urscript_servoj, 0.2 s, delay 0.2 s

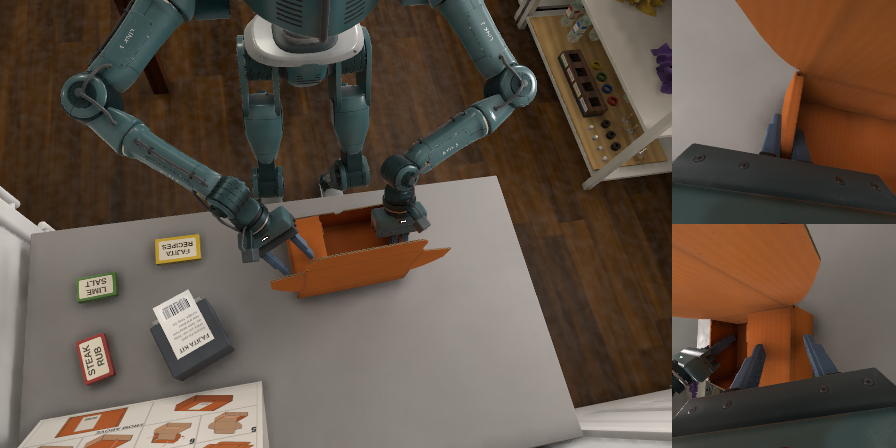R joints 67 46 -82 97 74 -41 42, 548 -110 89, 41 53 -74, 26 -85 -45, 54. L joints 62 32 -85 97 31 -72 75, 549 123 28, 57 3 -82, 4 -100 -1, 9. Torso joints 418. Base. Camera 850 -157 1035, -36 14 -92, 17 98 8
servoj([1.1610, 0.8032, -1.4293, 1.6972, 1.2840, -0.7206, 0.7277]) # right
rq_move(130) # right
servoj([1.0812, 0.5626, -1.4915, 1.6889, 0.5495, -1.2500, 1.3166]) # left
rq_move(234) # left
set_torso([0.418])
set_base([0.000, 0.000, 0.0000])

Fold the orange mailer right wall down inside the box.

servoj([1.1652, 0.7758, -1.4383, 1.6883, 1.2183, -0.7366, 0.7854]) # right
servoj([1.0717, 0.5618, -1.5000, 1.6874, 0.5243, -1.2333, 1.3239]) # left
rq_move(255) # left
set_base([0.000, 0.000, -0.0001])
